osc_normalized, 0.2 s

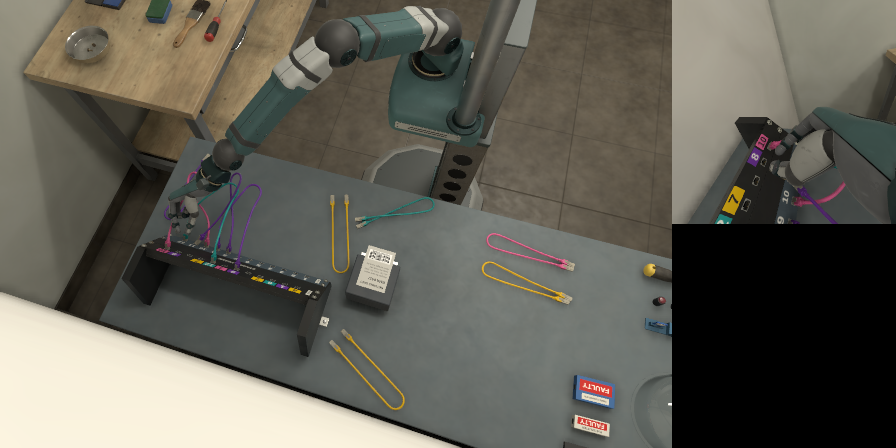R 553 654 1014, -9 80 -59, 98 -2 -18, 3, tips 14 33 123, 17 59 126, 7 44 67. Base. Camera -3 933 2090, 16 -35 -93, -95 -30 -5

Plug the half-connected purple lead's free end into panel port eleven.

[-0.022, -0.095, -0.065, 0.014, 0.165, -0.116, 0.70, 0.000, 0.000, 0.000, -0.010, 0.005, 0.001, -0.003, -0.001, 0.011, 0.000, 0.000, 0.000]
